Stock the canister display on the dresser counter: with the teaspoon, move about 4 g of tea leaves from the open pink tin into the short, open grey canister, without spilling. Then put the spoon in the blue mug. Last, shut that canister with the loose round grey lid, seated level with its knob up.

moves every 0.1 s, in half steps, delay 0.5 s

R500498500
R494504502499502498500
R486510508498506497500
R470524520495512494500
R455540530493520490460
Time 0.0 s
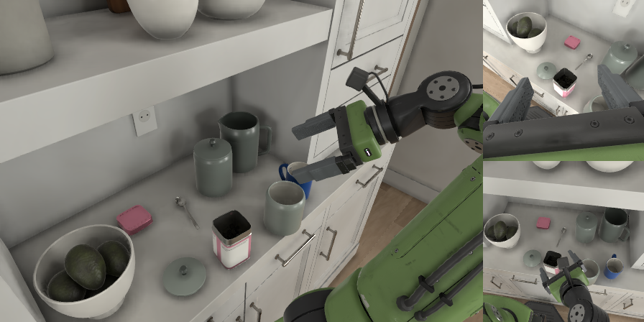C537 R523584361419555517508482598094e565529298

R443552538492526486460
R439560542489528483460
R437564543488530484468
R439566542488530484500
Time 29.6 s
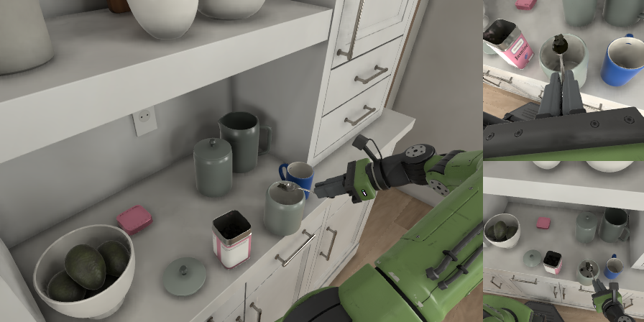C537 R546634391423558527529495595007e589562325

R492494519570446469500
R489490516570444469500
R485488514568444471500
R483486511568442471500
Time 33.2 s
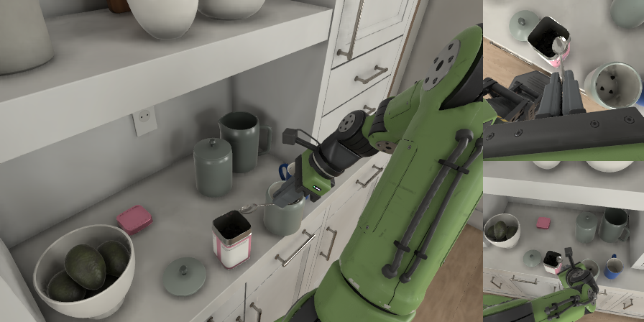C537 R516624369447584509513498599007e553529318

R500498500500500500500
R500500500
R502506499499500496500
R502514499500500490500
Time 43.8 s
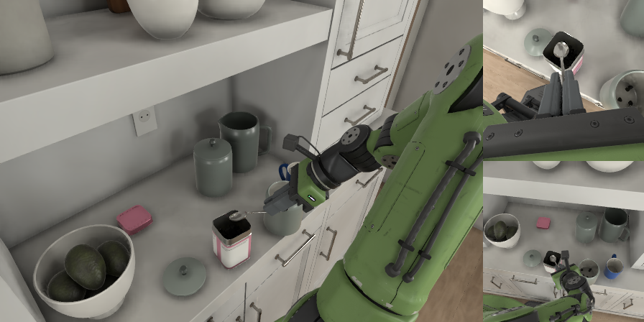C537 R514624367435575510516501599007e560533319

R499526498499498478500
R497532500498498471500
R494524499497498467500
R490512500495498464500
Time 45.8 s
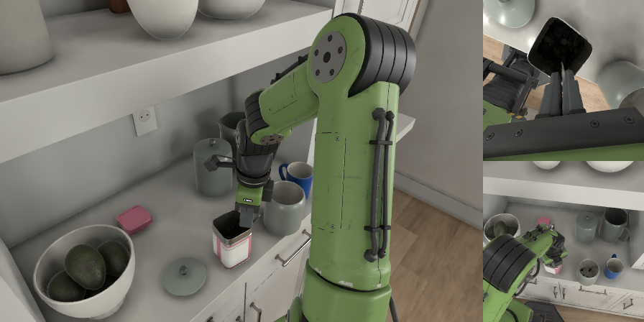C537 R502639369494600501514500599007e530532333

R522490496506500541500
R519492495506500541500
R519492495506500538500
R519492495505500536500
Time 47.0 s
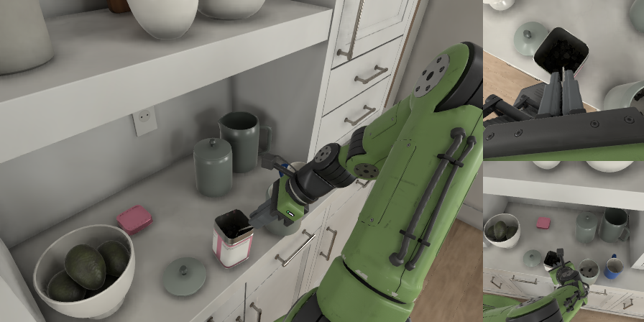C537 R507637368436576510515499599007e561538329

R519492505507504540500
R530490513505508526500
R539488521502512513500e531534471
R546486528502514506500
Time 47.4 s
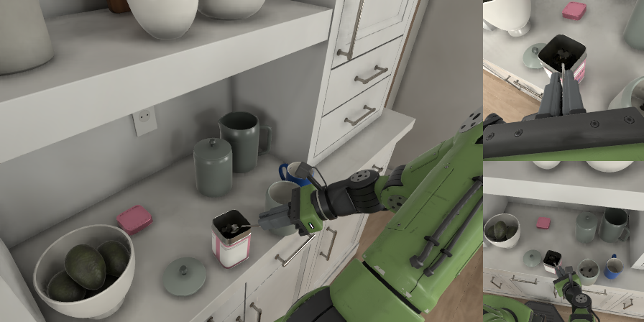C537 R511636367415551513515499599007e579553328

R551484531501516502500
R553486533500516500500
R551490534499514498500
R552494536499510498500
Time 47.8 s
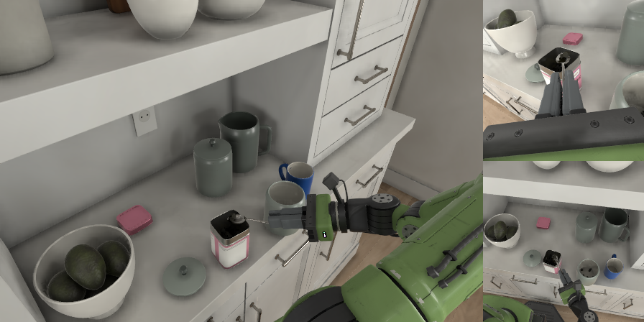C537 R516635369406527519519499598007e592570325

R552498538499504496500
R553500540
R553502543499500496500
R552502541499502496500
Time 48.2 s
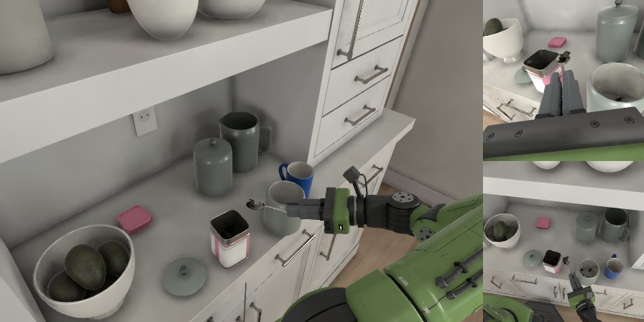C537 R529632377408527530530499595007e596572319

R540502533499502496500
R527502522
R513500510499500498500
hold
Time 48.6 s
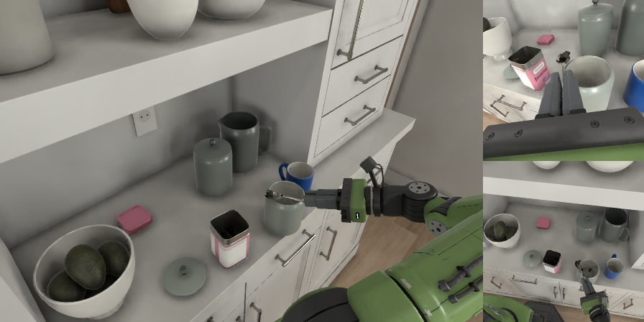C537 R540632385409529531532499595007e598576320

hold
hold
hold
hold
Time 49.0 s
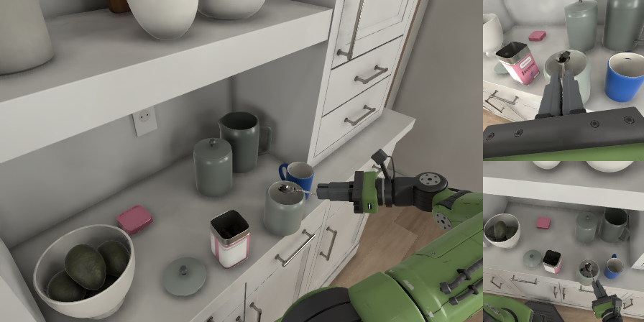C537 R547633390410531531532499595007e598580321

hold
R496498498
hold
hold
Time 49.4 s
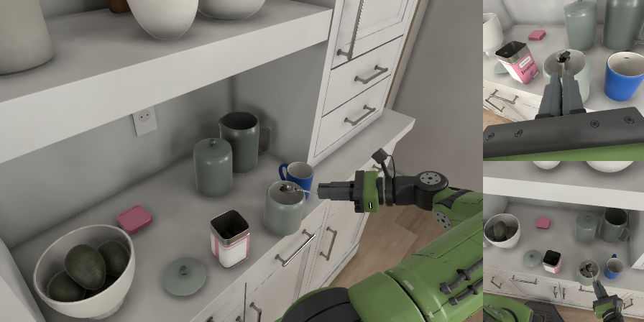C537 R547633390410532531532499595007e598580321

hold
R497494500512492489500
R497488502525484476500
R494482505540474460500
R489480506551466448500
R489482506562460446500
R490490503565456450500
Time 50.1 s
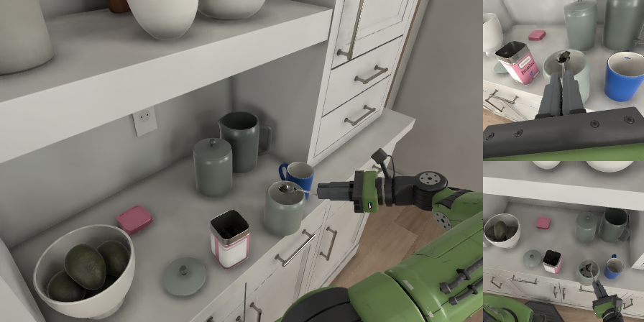C537 R546633390410532531532499595007e598579322

R494500502567452459500
R494506502569448465500
R497508502570444469500
R494504502568444471500
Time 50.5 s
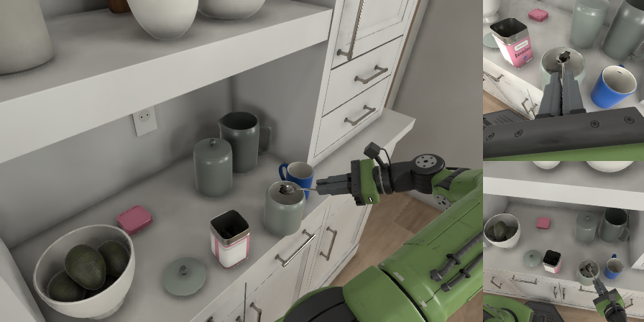C537 R545630392417549526507463593007e588564327

R494504502568442471500
R493502500567442469500
R494500499565440470500
R493500498564442472500
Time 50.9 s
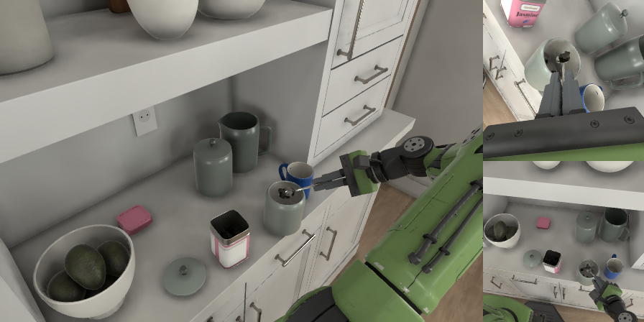C537 R544630392424559525464428560007e582558331

R493502498556448475500
R496500498546460478500
R498498497528476487500
R498498497509492496500
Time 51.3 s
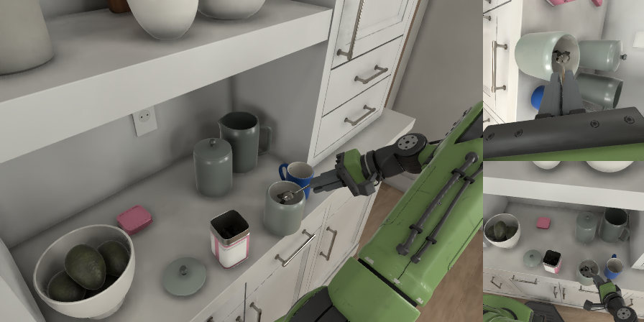C537 R543632393426563524437423509007e578556333

R500496497489510506500
R503492500472526513500
R504490499454542522500
R505488496441554528500
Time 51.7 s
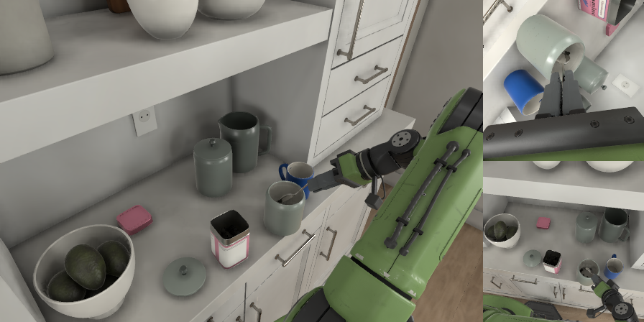C537 R542632393430567524431444453007e573553336

R505488496436560528500
R505486496436560528500
R502482496435560527500
R499478496433560524500
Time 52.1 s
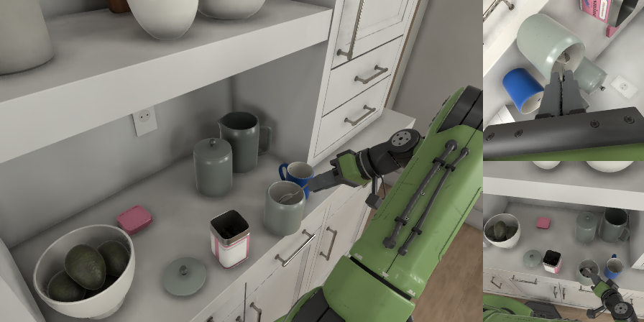C537 R542632393429566523431439462007e574553335

R498474497431558522500
R496474495430558521500
R489476486433552521500
R475476477439546519500
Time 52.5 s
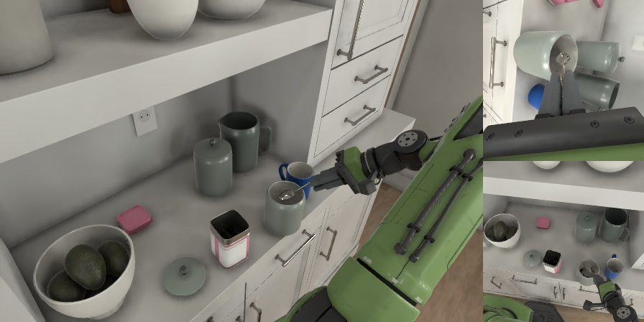C537 R543630393426563525441422520007e578555332

R454476460448534517500
R436480446455524517500
R426486436461518517500
R425494431465514517500e487476480
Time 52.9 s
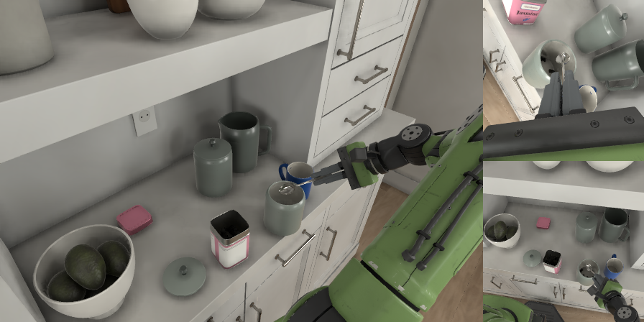C537 R543625392427564525478443579007e579551327

R425504431470512513500e488480484
R428512435474512512500
R443512448479510509500
R461508462485506507500
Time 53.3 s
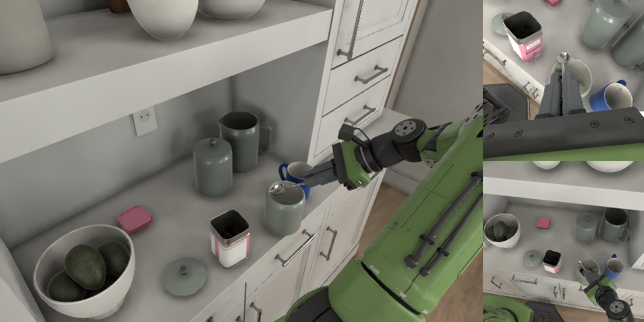C537 R533621384424562519503475597007e575545323

R480504480
hold
hold
hold
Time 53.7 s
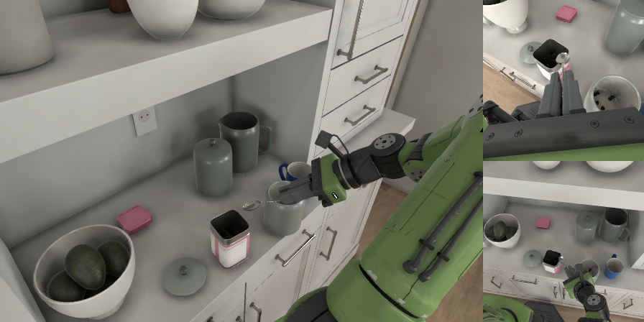C537 R520622371420559514513494599007e573542321

hold
R497504500499502496500
R496514501499504488500
R491524502498506481500
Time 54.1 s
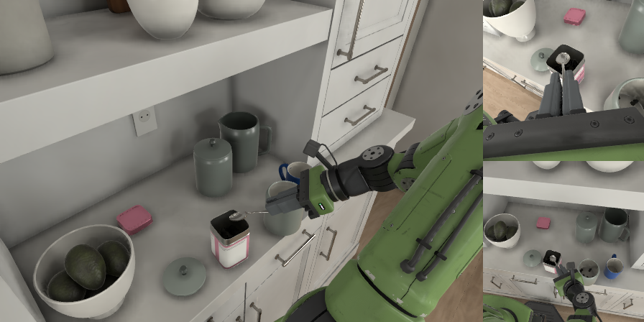C537 R514623367419557512516501599007e572541321

R488530504496508475500
R486522505494508469500
R485512507493506465500
R482502503492504463500
R481496505492502463500
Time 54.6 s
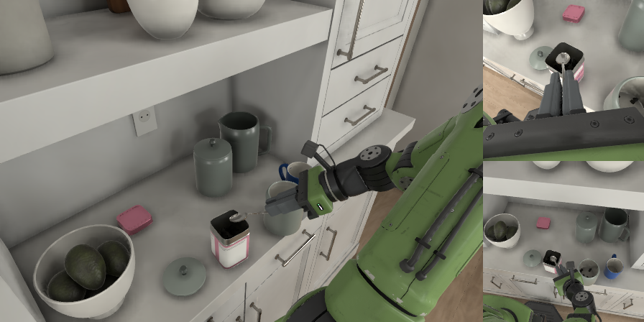C537 R514626367422562513517501598007e569539322

R479494506492502463500
R478496507492504463500
R478500507492504463500
R476504508493502468500
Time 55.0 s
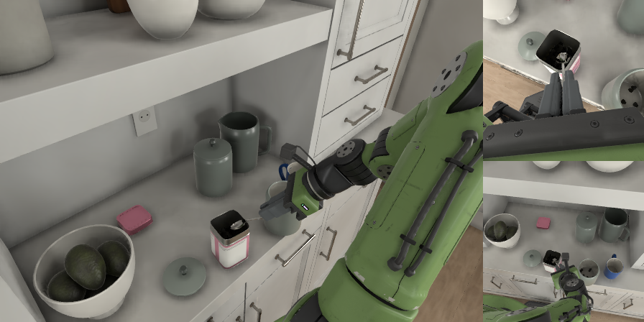C537 R511630368438578513522501598007e556533323

R478512507495502476500
R479518506496504485500
R484522505499504496500
R487520502501504504500
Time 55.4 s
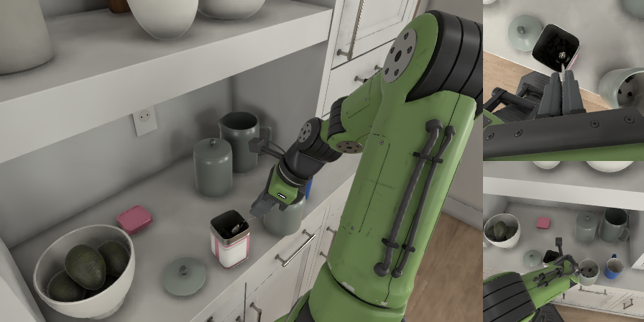C537 R506630369461592509525501597007e542528323

R493518500504502515500
R498514497507498522500
R501512492508492527500
R502506489507488530500
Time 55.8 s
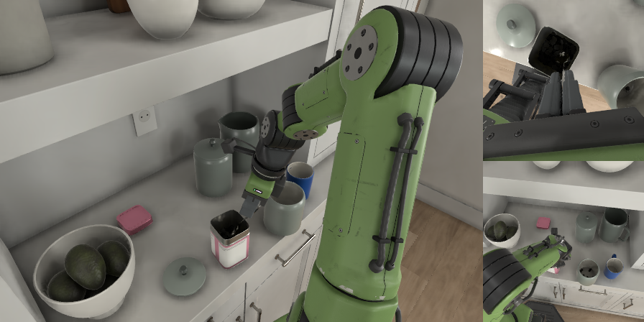C537 R502632371475597506526500596007e537529326

R505502486507488532500
R510498487507490532500
R514494489507490535500e578534503
R516492491505492536500
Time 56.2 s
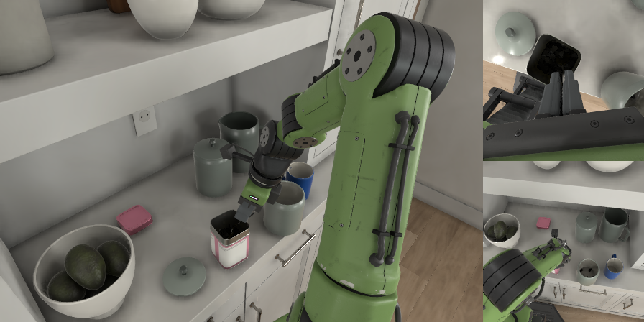C537 R500637371466593509527500596007e542532330

R520492493506496538500
R521494494506498538500
R521494494506498538500
R522494496506500538500
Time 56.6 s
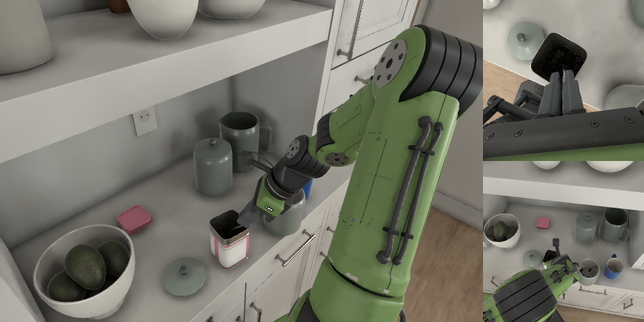C537 R501637369445583510519500598007e555537331

R522496496507500540500
R519498495507500540500
R518496494507500542500
R515492496506500544500
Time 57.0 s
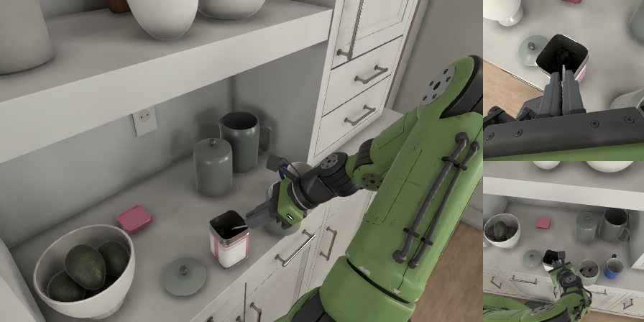C537 R505636368425565511516501599007e571547331

R514490499507500545500
R516488501506502541500
R523488507506506531500
R535488516503510518500
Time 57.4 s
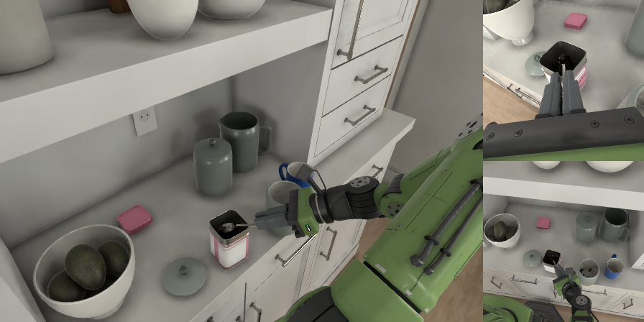C537 R509636367410541514515500599007e587564329

R543488523502512506500
R548486526501514502500
R550486530500516500500
R551488531500516500500
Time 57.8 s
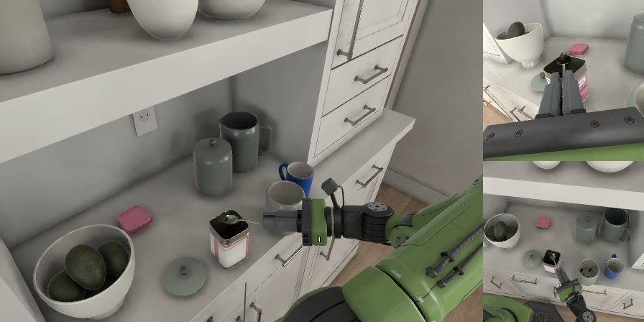C537 R513634367402512516516501599007e596582326

R551490534500512500500
R551494537499508498500
R552498538498504497500
R553502540499502496500
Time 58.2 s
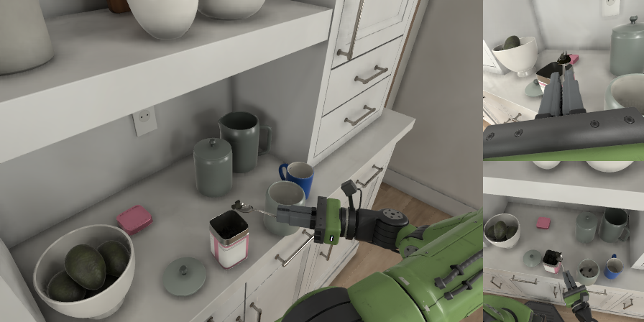C537 R522632372403507525525500597007e599584321

R552502541499500496500
R550502540499500496500
R539502531
R527502522500502497500
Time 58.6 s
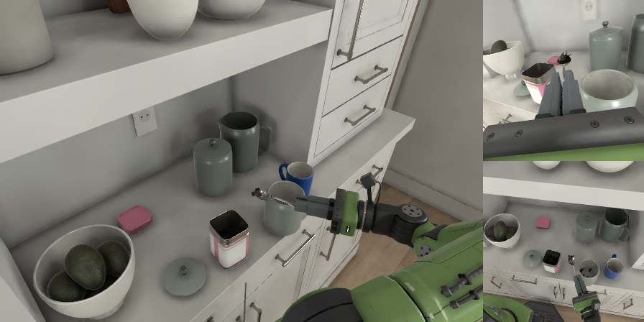C537 R533630380406508532532501595007e601586318

R513498510
hold
R499498498
hold
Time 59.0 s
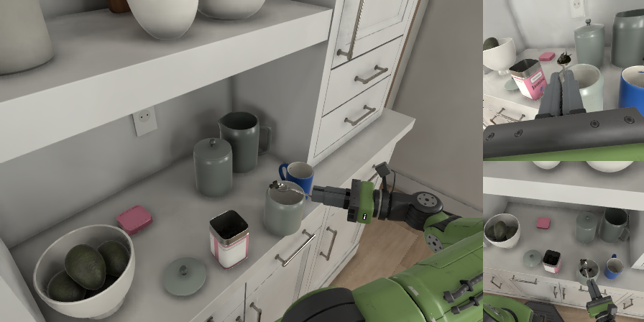C537 R544631388406511532532500595007e601593320

hold
R496494501509494486500
R495490504520488470500
R491486504533480447500
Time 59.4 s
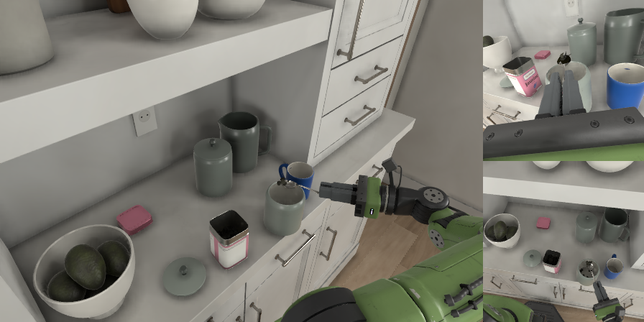C537 R547631390406512532533500595007e601594320

R488484504542474433500
R484484502551470428500
R484490499558466434500
R489498498566458448500
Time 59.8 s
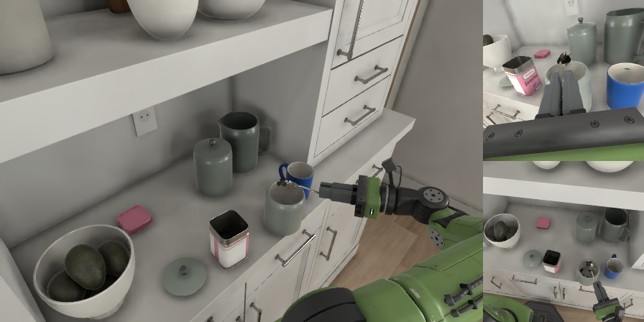C537 R547631390406514532531497595007e601592320

R494506499570450459500
R497510500573444467500
R498510501573442470500
R497508500570440469500
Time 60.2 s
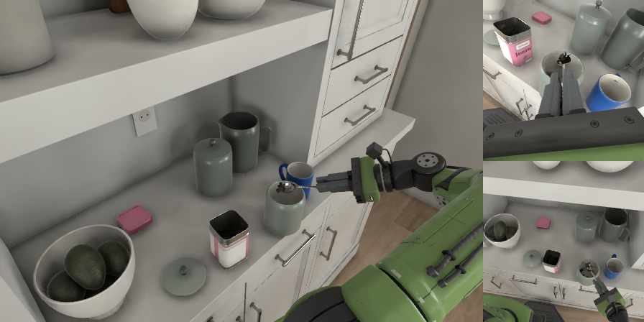C537 R545629392414545525506461592007e591568327

R496506501570440469500
R496504501570438469500
R496504501568438471500
R497504500562446473500
